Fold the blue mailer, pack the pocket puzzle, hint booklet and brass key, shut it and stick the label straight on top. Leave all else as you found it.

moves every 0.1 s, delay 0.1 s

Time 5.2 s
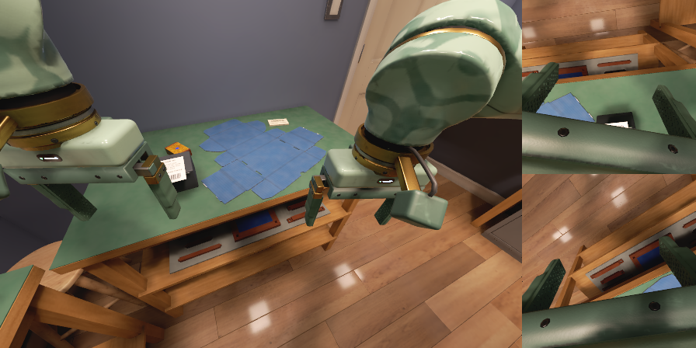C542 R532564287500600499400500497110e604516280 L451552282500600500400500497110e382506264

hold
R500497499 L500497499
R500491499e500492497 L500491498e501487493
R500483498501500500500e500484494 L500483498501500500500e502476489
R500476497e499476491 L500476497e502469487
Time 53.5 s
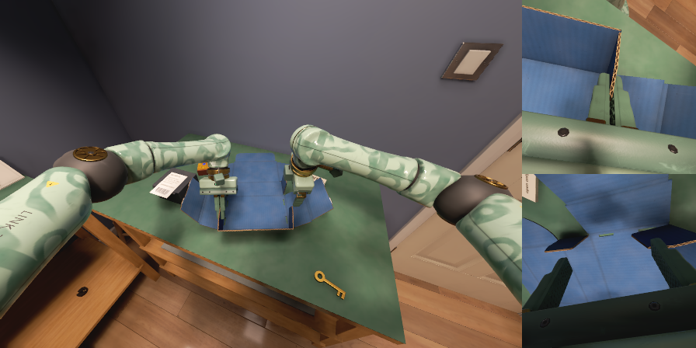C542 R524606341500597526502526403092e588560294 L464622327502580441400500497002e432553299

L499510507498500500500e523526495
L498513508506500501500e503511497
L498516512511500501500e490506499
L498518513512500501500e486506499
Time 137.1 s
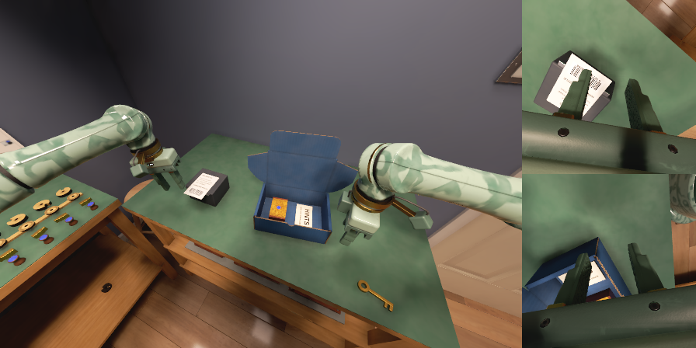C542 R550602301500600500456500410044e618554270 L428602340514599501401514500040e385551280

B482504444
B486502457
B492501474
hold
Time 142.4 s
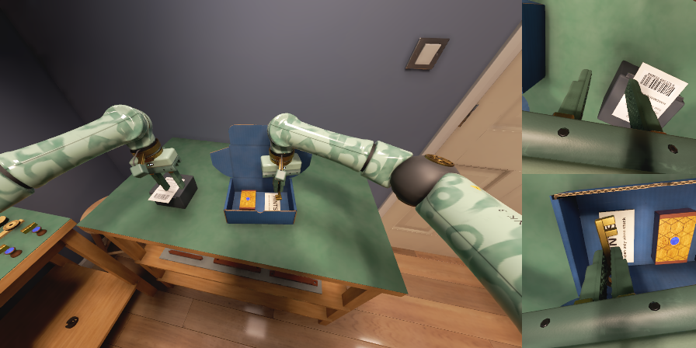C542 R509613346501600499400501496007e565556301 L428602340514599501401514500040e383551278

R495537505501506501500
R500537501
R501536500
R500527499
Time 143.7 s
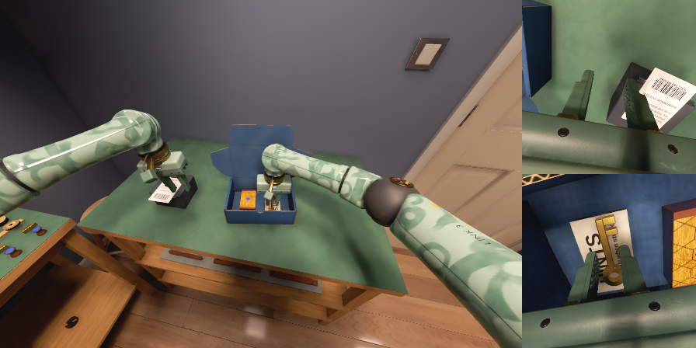C542 R508631347500600500400500501024e561565299 L438604339511599509401511500035e386552280

R502448499501490499500 L547509492512500504500
R505448499502481498500 L546509492512499504500
R513450499502477497500 L547509492512499505500
R521452498502476497526 L544509493511500505500
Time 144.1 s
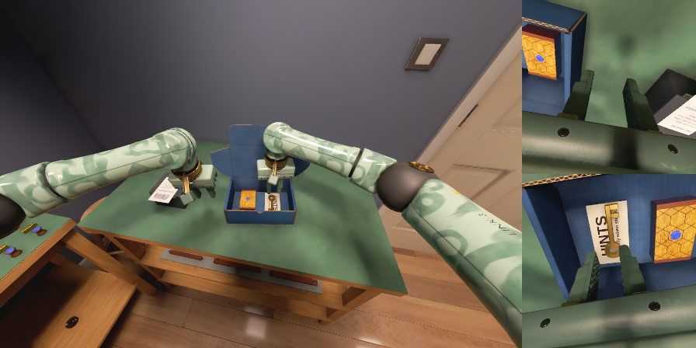C542 R509610347501600502401501483024e567554301 L457608336503596527400503501035e395555287

R526454498502476497500 L528505495
R529456498502476497500 L510501497
R530457498502476497500 L500499499
R531458498502476497500
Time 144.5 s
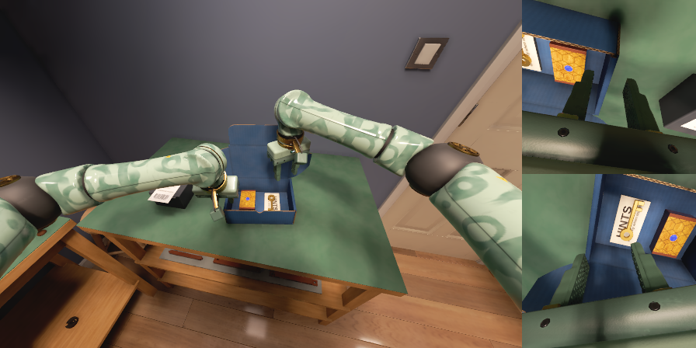C542 R520591347503600507413506451050e578545300 L467609334500594534400500501035e400556289

R531458499502476497500 L500500500501500500500
R530457500502476497500
R527455503502476496500e513482495
R520455507502476496500
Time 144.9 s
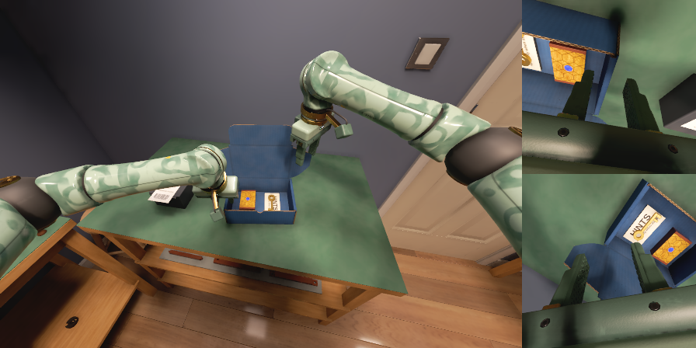C542 R533574347504599512435511425050e586537297 L467610335500594535400500501035e400557289

R501461515502476497500
R482468522503476497500
R466481526503476497500
R458491527503477497500
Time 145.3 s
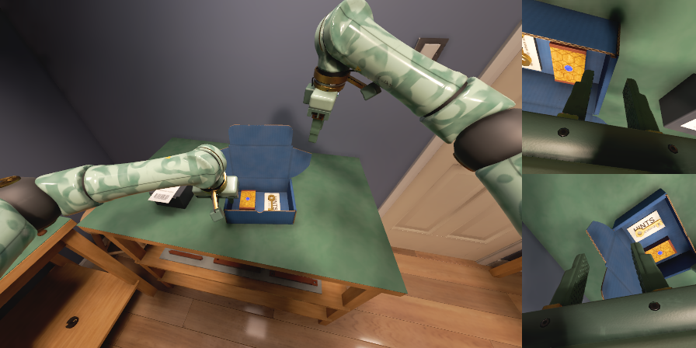C542 R531559354503599517466516407050e576532300 L467610335500594535400500501035e400557289

R454498526503477497500
R456500523503478498500
R471501514503486499500
R489501505502495499500
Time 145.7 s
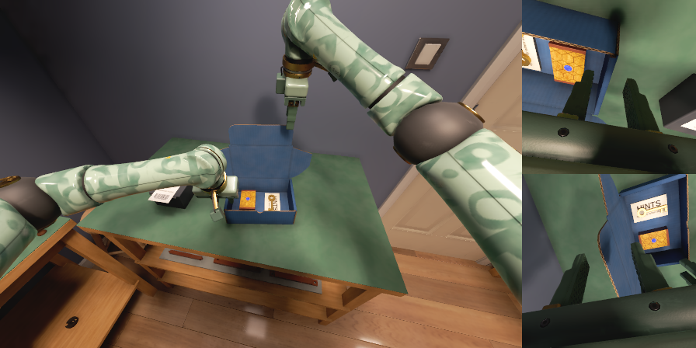C542 R514558364500598519497519402050e555532302 L467610334500594535400500501035e400557289

R499500501
hold
hold
hold
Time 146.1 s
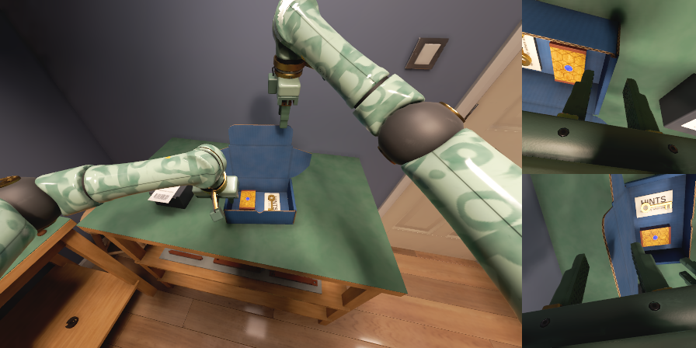C542 R513558365500598521499521402050e554532302 L467610335500594535400500501035e400557289

hold
hold
R500500498
hold
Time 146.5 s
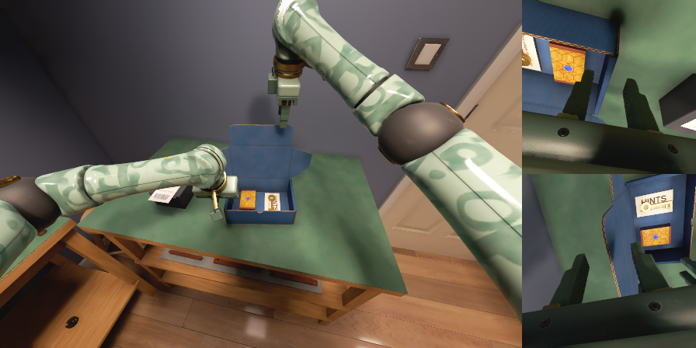C542 R513558365500598521499521402050e555533302 L467610335500594535400500501035e400557289

hold
hold
R500508500500499500476 L500510505500500500490
R500518501 L500521511
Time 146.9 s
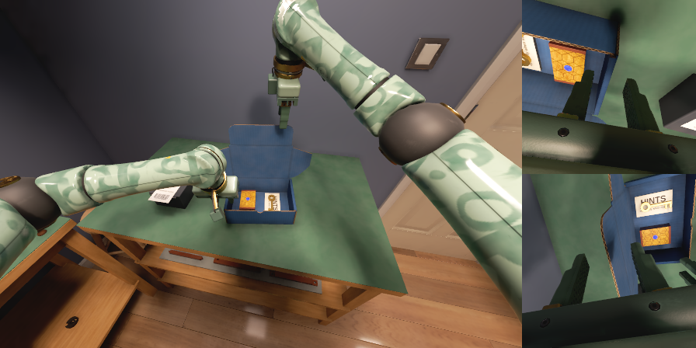C542 R513559365500598521499521402036e555534303 L467611335500594535400500501028e401558289

R500523502 L500527513
R500521502 L501525511
R500513500 L501516505
R500504499500500500474 L500505501500500500475
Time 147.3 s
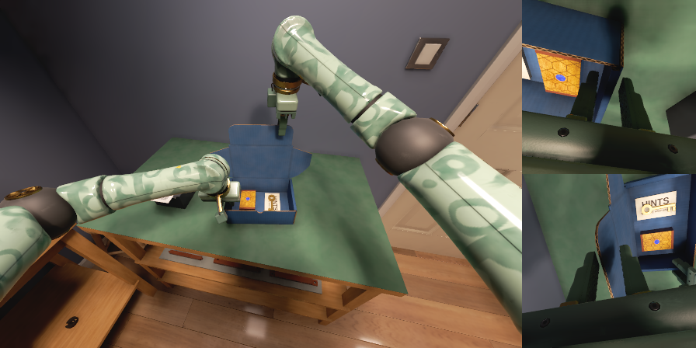C542 R512567366500598521500521402026e556539303 L467621340500594534400500501025e403563289

hold
hold
hold
R501498498503500500500
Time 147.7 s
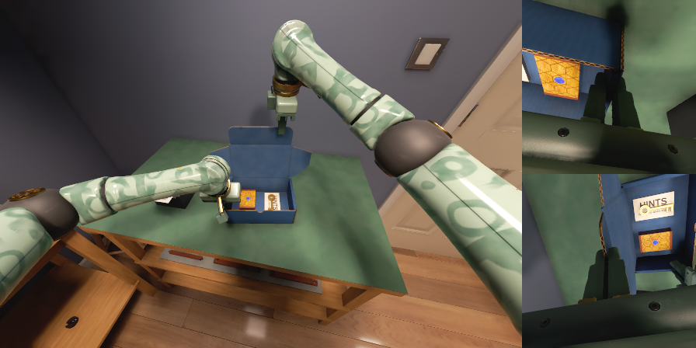C542 R512568366500598519500519402002e556539303 L467621340500594534400500501009e403563289

R501500493512500500500e521519500
R501503487520500499500 L500500499
R501506484526500499500
R501508485529500499500
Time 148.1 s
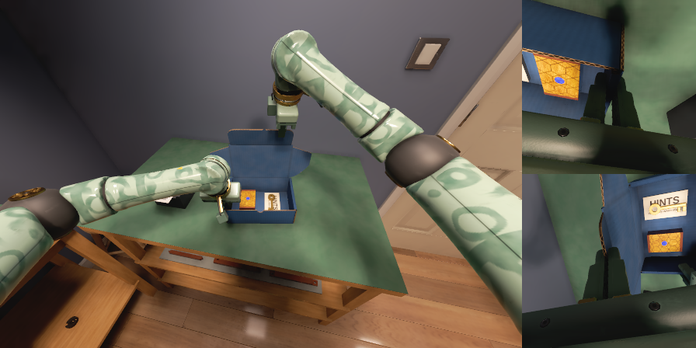C542 R512568361500591542499542409002e567548302 L467621340500594534400500501009e403563289

R501510488531500500500
R501511490531500500500
R501512491530500499500
R501513492529500499500
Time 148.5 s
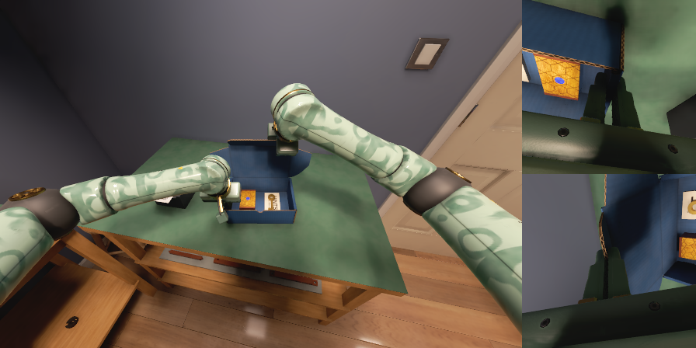C542 R512572357500562578500578438002e578562297 L467621340500594534400500500009e403563289

R501514494529500500500
R502514495529500500500
R501514494521500500524
R501513494
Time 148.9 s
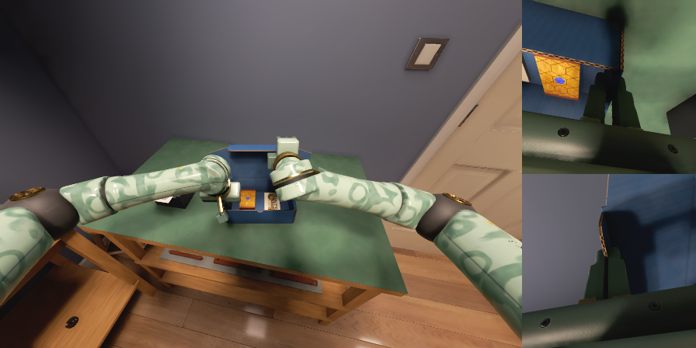C542 R512576354499526597499597474020e583572291 L467621340500594534400500500009e403563289

R500518494495500499531
R500525493488500499500
R500528494485500500500e498504499
R500525498484500500500e497500501
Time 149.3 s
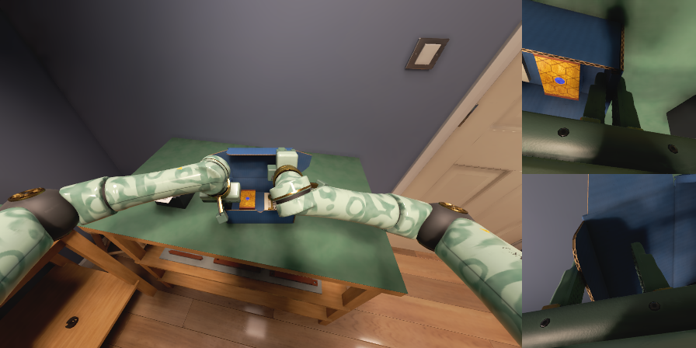C542 R512585352500537593500593463052e583575290 L467621340500594534400500500009e403564289

R500522502482500500500e496498502
R500518506483500500500e495496504
R500513505487500500500
R500508503
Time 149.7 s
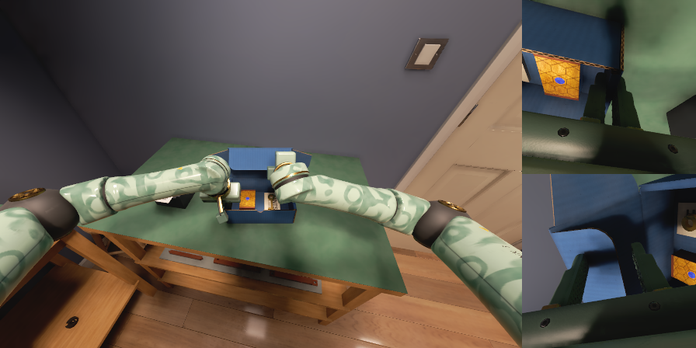C542 R512592353500555583500583445051e582574291 L467621340500594534400500500009e403563289

R500496497
R500481490
R500469492 L500499500501500500519
R500463501
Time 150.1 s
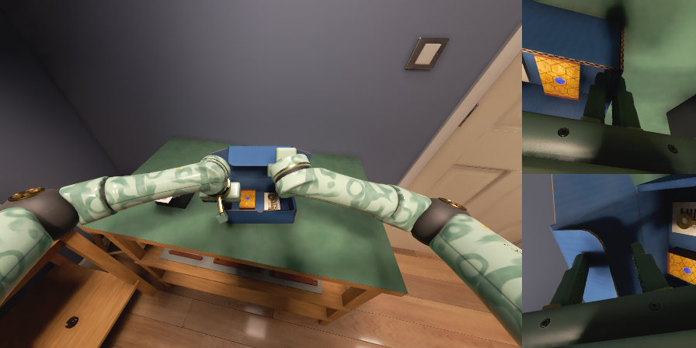C542 R512585351500557582500582443051e581572292 L467621340500594534400500500010e403563289

R506468505 L499491497501507499500
R517483503 L498476493502519498500
R526495500 L496465495503528497500
R529499499 L491463503504531497500
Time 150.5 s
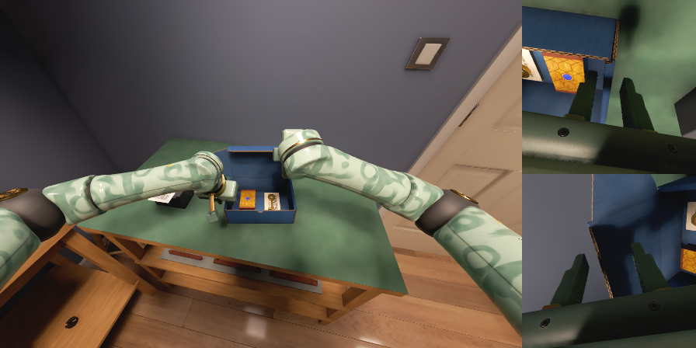C542 R519577352500557582500582443051e586568292 L466613338510593535403502523028e397560286

R528500502494499503494 L486465513503531496516
R526501507484496508500 L483468519503531496500
R525500510477494513500 L482471523504531497500
R525499510475493515500 L482473524504531497500
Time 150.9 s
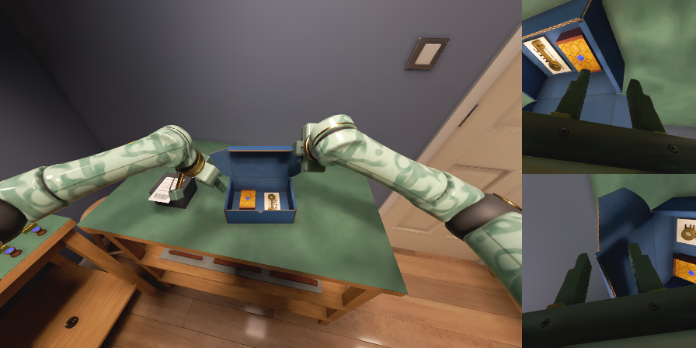C542 R530578355490571569496569428045e597564288 L459600345530590530423504563044e389556282

R524498509475493515500 L481474525504531497500
R524498510475493514500 L481474526504531497500
R522500511474493514500 L482475527504531497500
R521502513474493514500 L483475527504531497500
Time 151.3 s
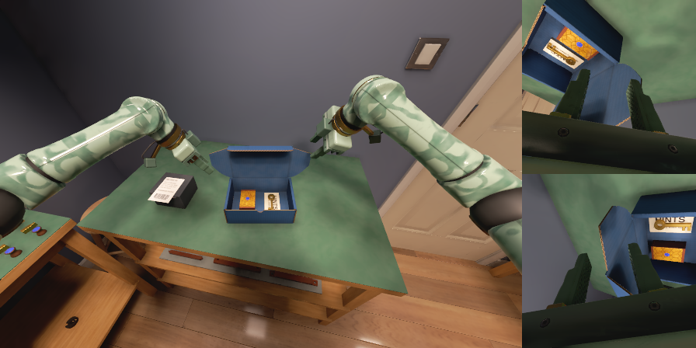C542 R540578359468587538493537408045e600558288 L451589356545588517458504591044e392553285

R513505513476493514500 L490478526504529497500
R501508512479494513500 L500484524504526498500
R492510510482495511500 L506489522503523498500
R493507506488497507500 L506493514502515499500
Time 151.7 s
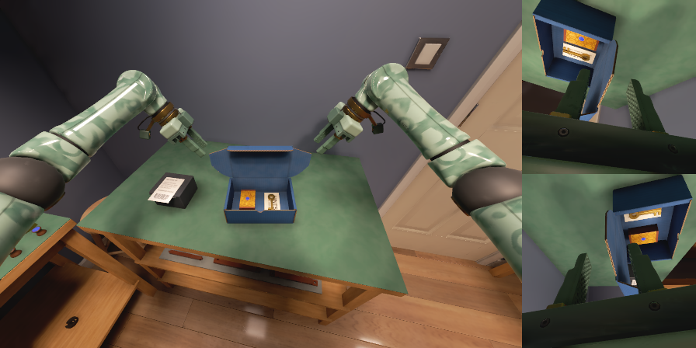C542 R541581365449586506498505400045e590553295 L450582366553585502496501600044e409547295

hold
L500500500
R500499499
L500500500
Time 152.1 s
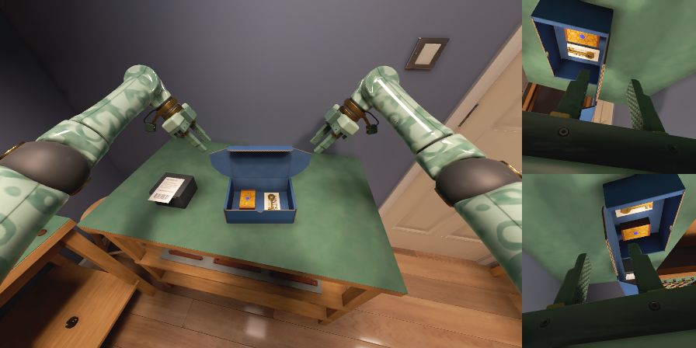C542 R541581365447585502499501400045e587552296 L450581368553585500501500600044e414545297

hold
hold
R492508499500500500486 L504509496501498500486
R484518499501499500500 L509519493502497500500
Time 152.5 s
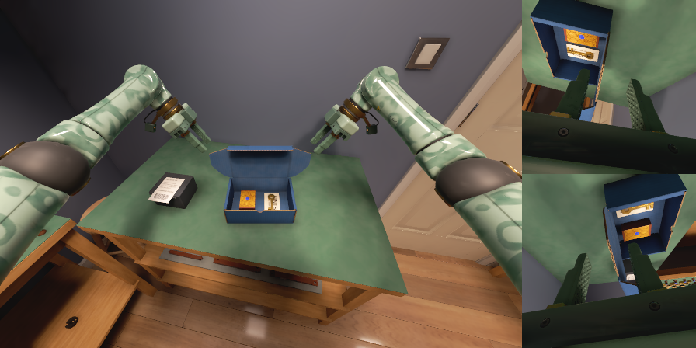C542 R540583365447585502498501400040e586553296 L451582367553585501500499600042e413546296

R481524499 L512525494502496500500
R484522500502499499500 L513522497502496500500
R491514500 L510513499
R496505499501500500470 L504504499501499500470
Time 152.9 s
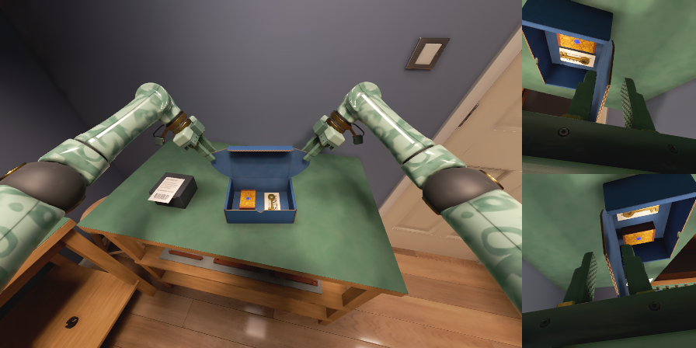C542 R533591365447585502500503400031e583558296 L456591366552585505495497600030e409553294

R500500499
hold
L499499500
R501500499500502500500 L499499500500498500500
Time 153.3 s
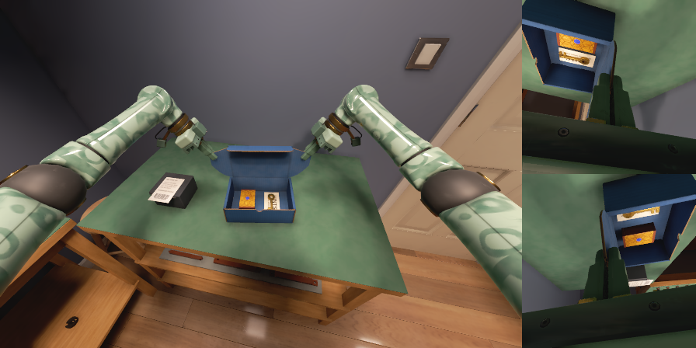C542 R533592365447585503500503400002e584559296 L456591366553585506495497600002e409554294

R500500495500513500500 L499499495500487499500
R499500489500525501500 L501500489500475499500
R497500485500532502500 L502500485500469499500
R496500484499533502500 L504500486500468499500
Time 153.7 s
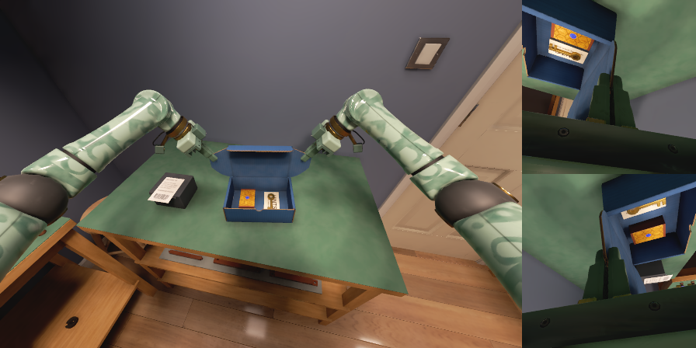C542 R532592362450584519470504405002e594563290 L457591363550584521466496594002e398557288

R495500486499533502500 L506500488499468499500
R493500488499532501500 L507500488499468499500
R491500489499532501500 L508500488499468499500
R490500490499532501500 L509500490499468499500
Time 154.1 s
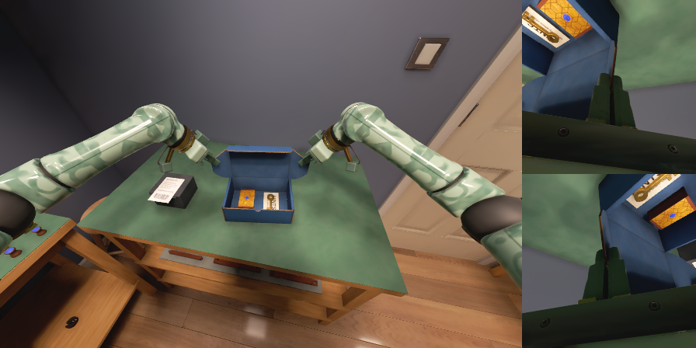C542 R530592357463584540429503429002e600564286 L460591358536583542427497568002e391556284

R489500491499533501500 L511500492499469499500
R488500492499532501500 L512500493499469499500
R487500494500532501500 L512501494499468499500
R486500496500532502500 L513501496499468499500
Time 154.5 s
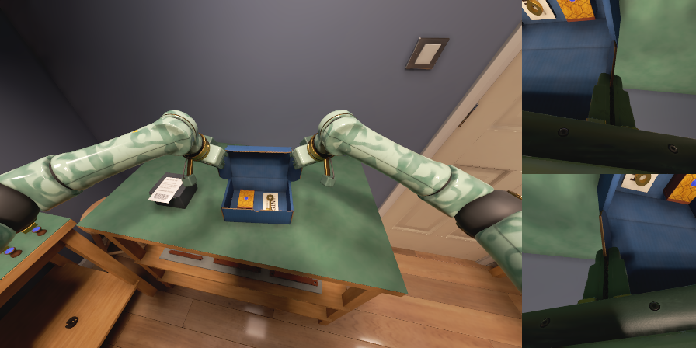C542 R525592354485583553405502470002e595563290 L464591355515583554404498528002e396554288

R485500498500532502500 L513501498499469499500
R486501498501530502500 L512502498501471498500
R491506492510518502500 L508507492510482498500
R496512485520506501500 L503512485519494499500
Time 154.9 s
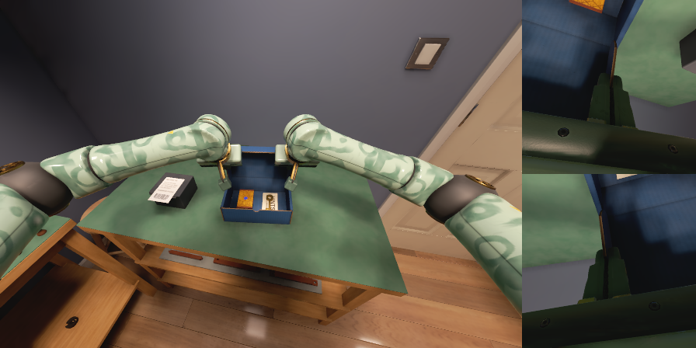C542 R520592352505579561400500510002e584562295 L469592354494579561401501489002e406553293

R500516480524499500500 L500516480524500500500
R501518481524498500500 L499518481524502501500
R501520484525497499500 L499519484524503502500e492527487
R502521486525496498500 L498520486524504503500e494526487
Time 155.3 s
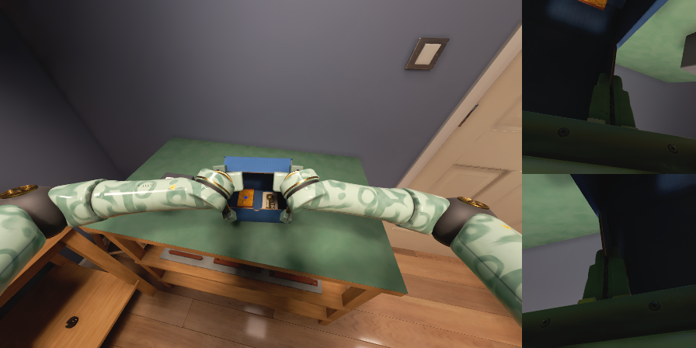C542 R521599345504552585400497507002e590573288 L469598346496551586400504492002e401564287

R502522487524496498500 L498522488524504503500e498526487
R502522489523496498500 L498521490523503504500e501525488
R501515493514497499500 L499514494515502503500e503516493
R501507496505499499500
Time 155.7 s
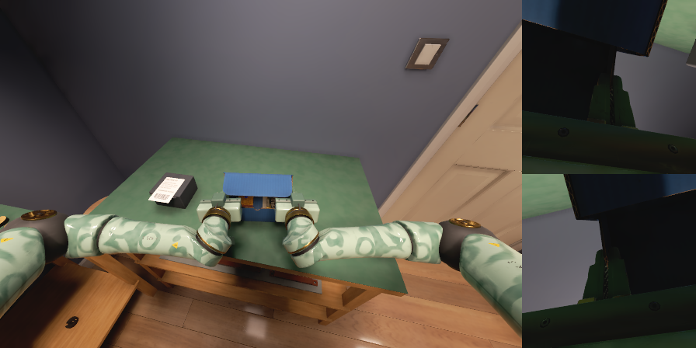C542 R521606341501522598400499501002e592580283 L468606342499522598400502499002e400574283

hold
hold
R500502499499499500514
hold
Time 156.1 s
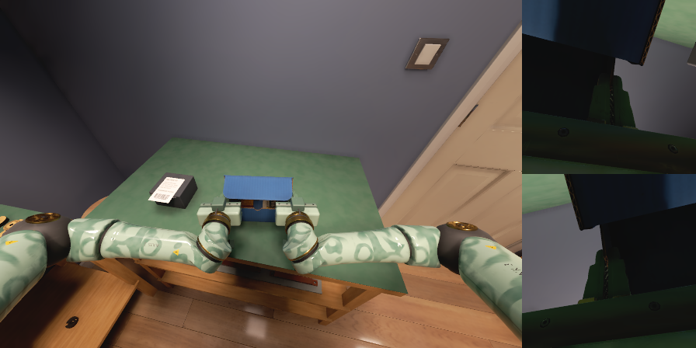C542 R521607340501522598400499501016e592581282 L468607342499522597400501499002e400574283

R500500500
hold
R500499497
R500496484
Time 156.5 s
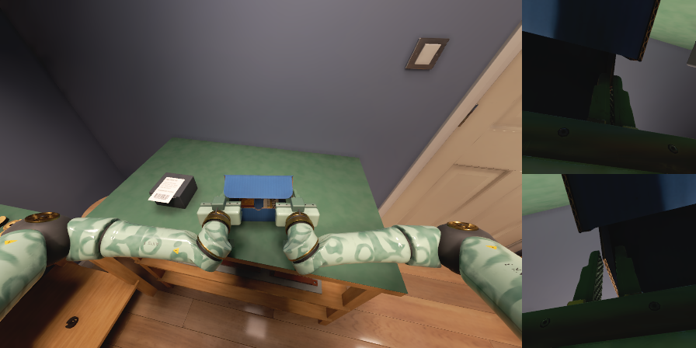C542 R521607340501523597400499501016e592581282 L468607342499523597400501499002e400573283

R503493473
R517492483e518497491
R529490503498500500500e527480495 L500499499
R522482518488501501500e520471505
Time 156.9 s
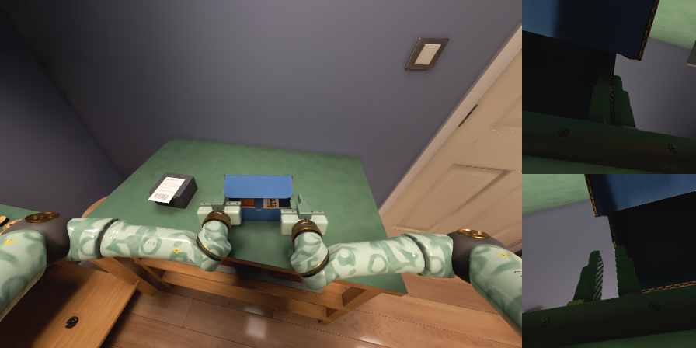C542 R527603335500524597400499501016e599579279 L468606342499523597400501499002e400573283

R507473523478502500500e505468516
R496468524472502500500e494466523
R494467524471502500500e488464525
R495467523471502501500
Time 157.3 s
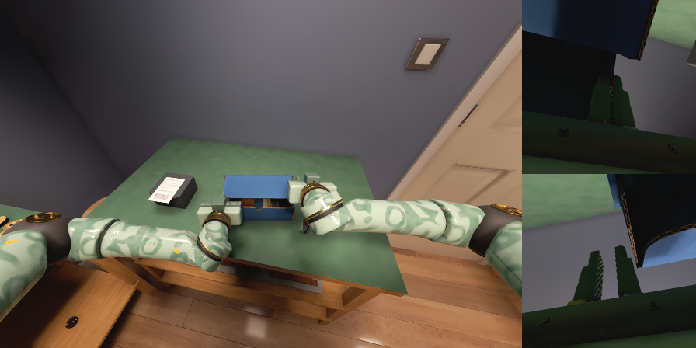C542 R528592345503556583400500504016e598565287 L468607342499523597400501499002e400574283

R494469520471499500540
R488482509475486495540
R482497497481473492540
R479505491484466490540
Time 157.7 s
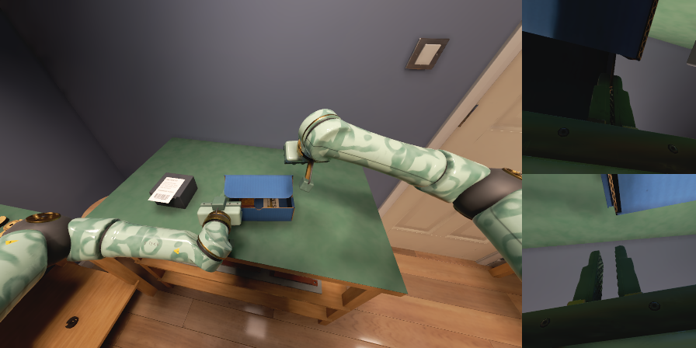C542 R524584350495581558401505485016e593554293 L468607342499523597400501499002e400574283

R478506490485464490540
R478506491485464490540
R479506491484464490525
R479505491484464490500
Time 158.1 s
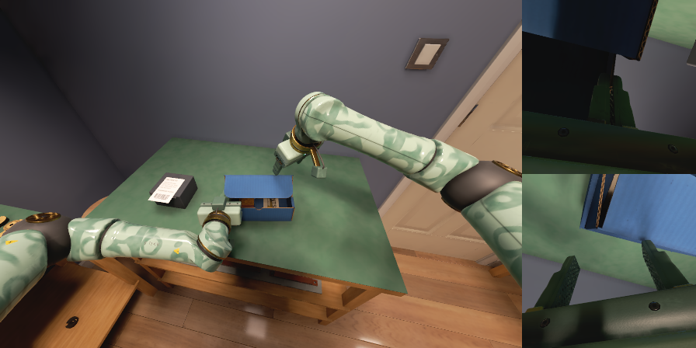C542 R514587346484593532423509436081e586552297 L468607342499523597400501499002e400574283

R478505491485464490500
R478506491485464489500
R479506490485464489500e455495510
R479505491485465490500
